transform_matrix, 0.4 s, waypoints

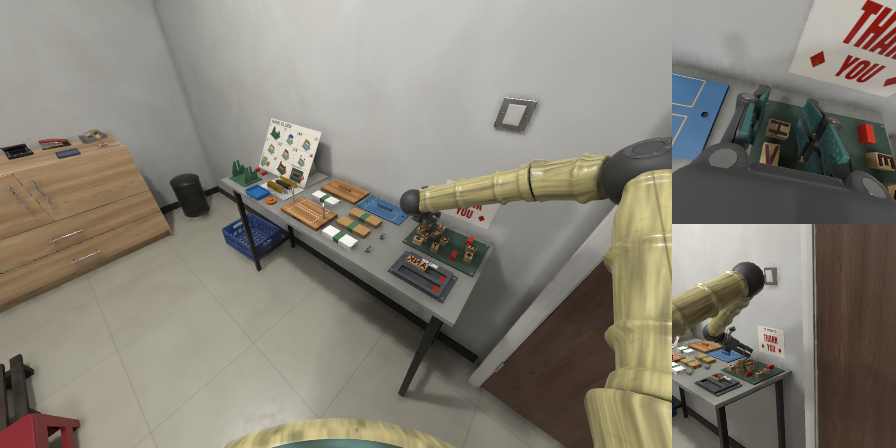R 927 -401 65, 54 -57 -62, -73 -69 -1, 46. Base. Camera 137 -3 640, 79 -2 -61, -2 -100 0
matrix: 0.424 -0.725 0.542 0.927 -0.453 -0.688 -0.567 -0.401 0.784 -0.005 -0.620 0.065; gripper: 0.046
base: 0.000 0.000 0.000

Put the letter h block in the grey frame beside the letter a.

matrix: 0.418 -0.735 0.534 0.926 -0.455 -0.678 -0.577 -0.405 0.786 -0.002 -0.618 0.045
